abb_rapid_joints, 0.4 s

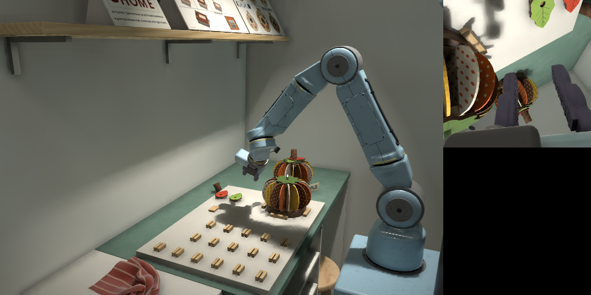R joints 0 22 -1 121 -70 38 -43, 527 -92 134, 29 -47 -83, 94 -2 34, 34. Torso joints 454. Base. Camera 47 1084 581, 45 -86 -26, -89 -46 0
MoveAbsJ [-0.4,21.6,-0.7,121.1,-69.7,38.1,-43.3], vmax, fine, tool0;
g_MoveTo 34.4;
Set_torso [453.6];
Set_base [0.0,0.0,0.0];

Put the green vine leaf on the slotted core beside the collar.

MoveAbsJ [21.2,34.3,17.0,104.0,-40.5,46.1,-86.8], vmax, fine, tool0;
g_MoveTo 46.0;
Set_base [0.0,0.1,0.0];
